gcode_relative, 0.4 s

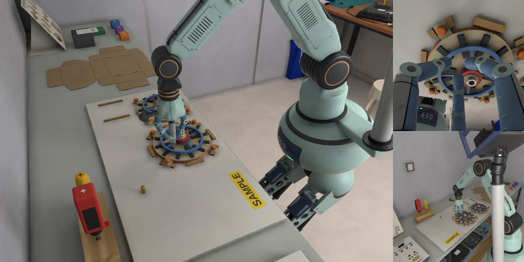R 459 -30 85, -1 -1 -100, -16 -99 1, 23, tips 0 -20 146, 16 10 146, -17 10 146. Base. Camera 623 717 678, -25 -76 -60, -95 31 0

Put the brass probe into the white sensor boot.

G91 G1 X70.3 Y75.7 Z0.1 A0.3 B-0.5 C0.0 S24.0
M100 (thumb) 0.0 -2.4 2.0
M100 (index) 4.1 2.8 2.8
M100 (middle) -4.4 1.7 3.0
